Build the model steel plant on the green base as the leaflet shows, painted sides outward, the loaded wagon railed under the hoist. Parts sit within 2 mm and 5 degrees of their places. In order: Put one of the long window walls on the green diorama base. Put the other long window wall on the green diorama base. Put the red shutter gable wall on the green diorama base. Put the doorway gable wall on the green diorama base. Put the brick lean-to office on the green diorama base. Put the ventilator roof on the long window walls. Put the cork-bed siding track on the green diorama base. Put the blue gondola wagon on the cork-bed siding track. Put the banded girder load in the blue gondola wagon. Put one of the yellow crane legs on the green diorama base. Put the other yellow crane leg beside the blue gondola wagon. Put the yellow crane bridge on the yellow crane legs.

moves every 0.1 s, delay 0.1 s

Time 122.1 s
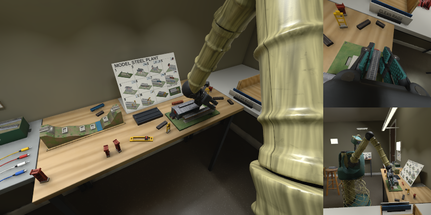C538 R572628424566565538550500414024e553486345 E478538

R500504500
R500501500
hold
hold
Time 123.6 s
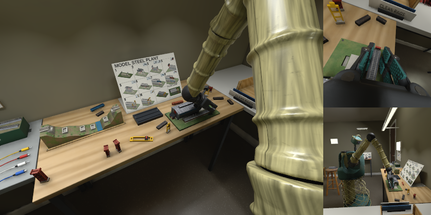C538 R572633425566565538550500413024e553489349 E478538

R501501500
hold
R501501501
hold
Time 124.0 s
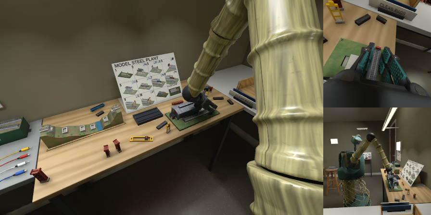C538 R573634425566565538550500413024e553490349 E478538

R501500501
R500499500500500500500
hold
R500500500
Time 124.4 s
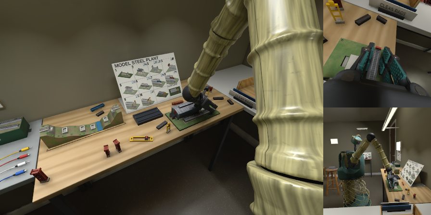C538 R573634425566565538550500413024e553490349 E478538

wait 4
R499501500
hold
hold
hold
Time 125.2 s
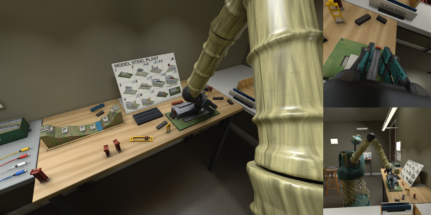C538 R573634425566565538550500414024e553490350 E478538

R500501500500500500500
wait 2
R499501500500500499500
hold
R499501499500499499500
hold
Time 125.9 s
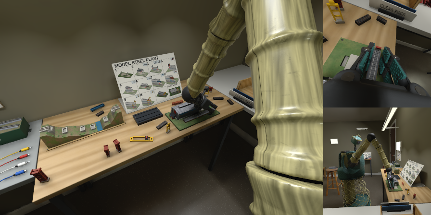C538 R573634425567564538550500414024e552490350 E478538

R499501499500500499500
hold
R499501500500500500500
hold
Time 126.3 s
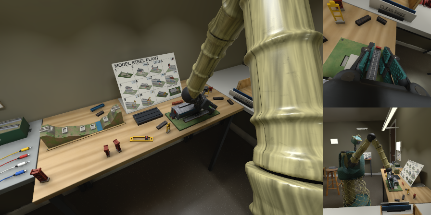C538 R573634425567563539550500414024e551490350 E478538

hold
R500500500
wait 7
R500500500500500500531
hold
hold
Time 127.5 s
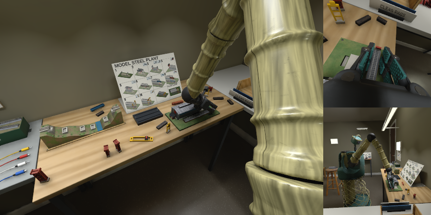C538 R573634425567563539551500414027e552490350 E478538

hold
R499497499
R499490499
R497481499
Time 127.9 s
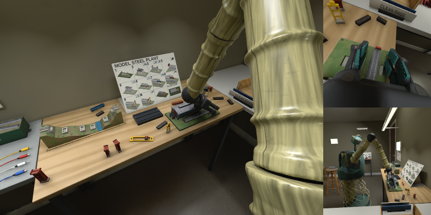C538 R573634425567563539551500414056e552490350 E478538

R491472496
R482466494500499500500
R470467491500498499500
R460472489500498499500
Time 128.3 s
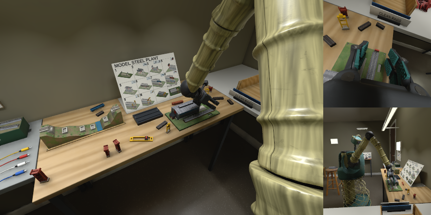C538 R568623423566563540551500414056e552483342 E478538

R454480490500498500500
R452485490500498500500
R450488491500498500500
R449490492500498499500
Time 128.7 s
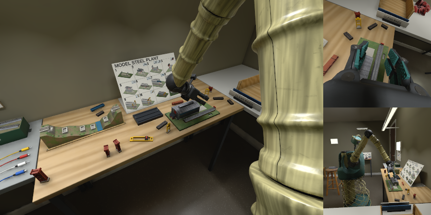C538 R549613418565563542554500416056e543476334 E478538

R448493493500498499500
R448495494500498500500
R448495495500498500500
R448495496500498500500
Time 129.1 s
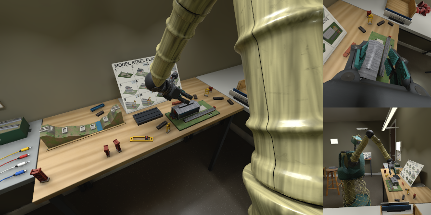C538 R526609415565562544557499418056e531476332 E478538

R448496496500498500500
R447498498500498500500
R448498499500498500500
R448498500500497500500
